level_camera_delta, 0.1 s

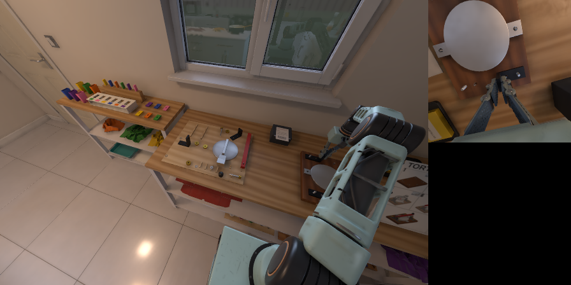R 617 649 477, 0 100 1, -93 0 37, 9. Base. Camera 730, 0 75 66, 100 0 0

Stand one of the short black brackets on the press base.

R500500500500500500510 B500500500
